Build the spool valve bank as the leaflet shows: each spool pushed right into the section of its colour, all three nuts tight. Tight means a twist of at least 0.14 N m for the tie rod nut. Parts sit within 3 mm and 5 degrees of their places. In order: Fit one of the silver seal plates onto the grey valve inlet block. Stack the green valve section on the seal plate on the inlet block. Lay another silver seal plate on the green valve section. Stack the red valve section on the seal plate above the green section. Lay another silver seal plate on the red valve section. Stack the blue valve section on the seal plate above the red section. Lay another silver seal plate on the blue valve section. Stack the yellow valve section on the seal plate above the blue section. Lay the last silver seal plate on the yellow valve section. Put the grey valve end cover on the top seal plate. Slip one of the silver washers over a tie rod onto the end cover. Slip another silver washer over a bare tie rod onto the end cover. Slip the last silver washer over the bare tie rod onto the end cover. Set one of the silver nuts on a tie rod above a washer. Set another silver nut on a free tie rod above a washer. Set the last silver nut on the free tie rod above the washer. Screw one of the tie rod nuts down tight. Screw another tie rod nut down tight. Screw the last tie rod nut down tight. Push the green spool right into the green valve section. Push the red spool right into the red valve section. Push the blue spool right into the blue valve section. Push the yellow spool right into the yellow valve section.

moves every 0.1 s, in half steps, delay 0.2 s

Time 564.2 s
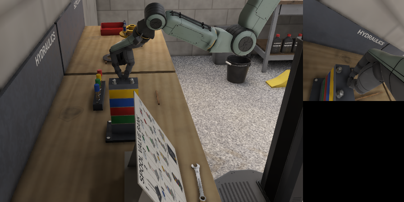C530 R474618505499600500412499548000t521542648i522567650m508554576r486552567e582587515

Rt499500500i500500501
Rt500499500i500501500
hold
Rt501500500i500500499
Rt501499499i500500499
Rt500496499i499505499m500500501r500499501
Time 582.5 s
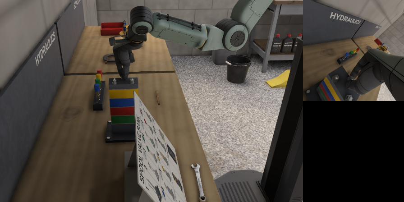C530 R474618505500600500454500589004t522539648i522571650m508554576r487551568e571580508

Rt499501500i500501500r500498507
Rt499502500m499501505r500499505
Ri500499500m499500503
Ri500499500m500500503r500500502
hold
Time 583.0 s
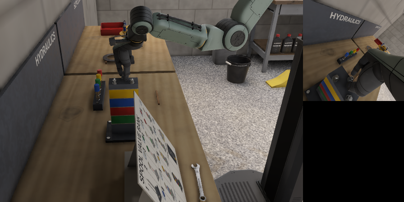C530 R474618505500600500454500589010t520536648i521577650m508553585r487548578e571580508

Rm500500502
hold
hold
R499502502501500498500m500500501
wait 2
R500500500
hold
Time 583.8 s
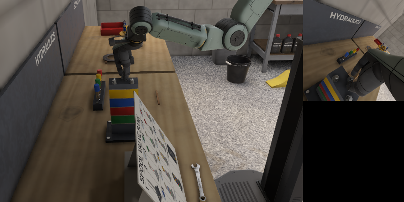C530 R474618506501600500454500589009t520536648i521576650m508552590r487548580e571580508

R500502500500490500500
R500504500500470500500
R502506501498452499500
R503506502498436499500t499500501
R503506502500426500500
R502506501499426502500t498499501
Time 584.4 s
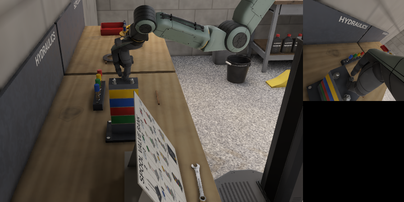C530 R474618505501600500437501577008t521537648i521576650m508552590r487548580e575583510

R502506501499434502500t497498501
R500506500499446502500
R499506497499464502500t496497500i500498500
R501508494500482500500t496497500
R500508493t496497500i500497500
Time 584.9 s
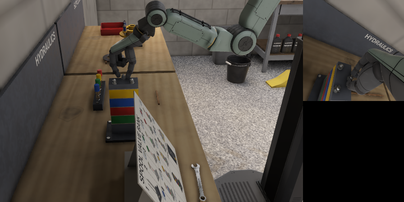C530 R474618506501600500403501526008t521538649i520578650m508553590r487548580e584588518

Rt497497500i501496499
Rt497497500
R500508488499498502500i501495499
R500508484i501495499
R500508481499496502500t498497501
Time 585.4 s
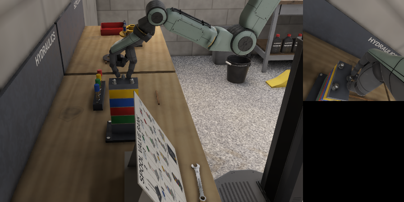C530 R474618506501600500402501519009t519537648i520578651m508553590r487548580e584588519

Ri501494499
Ri501494498
Rt499496501i501493498
R500510481
R499510478496494502500i501492498
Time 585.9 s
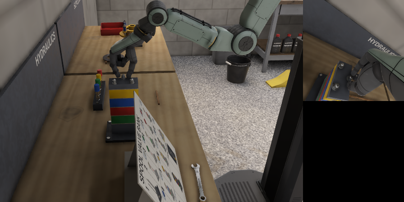C530 R474618506500600501402500519009t519537649i520578651m508553590r487548580e584589519

R499510474
R497510473496494502500i502491498
R498510471
Rt500495501i502490497
hold
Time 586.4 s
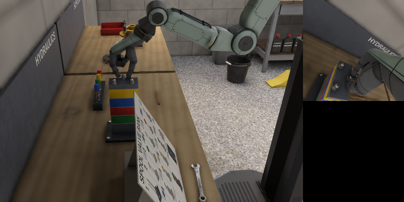C530 R474618506500600500402500519009t519537649i520578651m508553590r487548580e584589519

Ri502489497
R498510468496492502500t501501501i502491499
R498512464t501503500i501492499
R497512461496490502500t501504500i501492499
Rt501505500i502490499
Ri502489499
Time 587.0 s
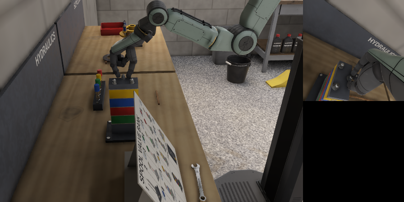C530 R474618506500600500402500519008t519538649i520579651m508553590r487548580e584589519

Rt501505500i502487499
Rt501507499i502485498
Ri503484498
Rt501506499
R495514465495498501500t501513496i504475493m500500498r500500499
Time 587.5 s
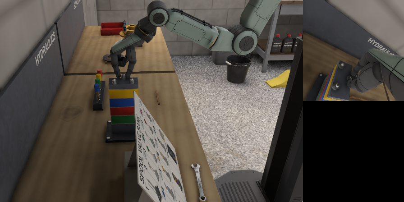C530 R474618506499600501402499519003t519542649i520577653m508553590r487548580e585589518

R494514464495512501500t503527489i507461484m500499496r500500497
R495514465495522501500t506539481i510449474r500500496
R497512466496526500500m500500496r500500496
R496510463494528499500i510453476m500500496r500500497
R502508462494528499500t510516491i509458477r500500497
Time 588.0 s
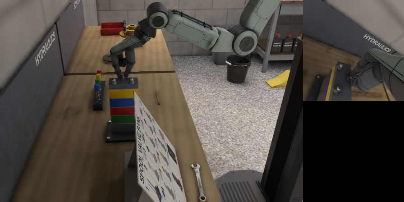C530 R474619506498600501406498535000t512559643i521569651m508552586r487548576e584588517

R505506461496528500500m500500496r500500497
R505506461494528499500r500501497
R506506462494528499500t510515492m500500497r500501497
R505506464495530497500m500500497r500501497
R505506464497530498500m500500497
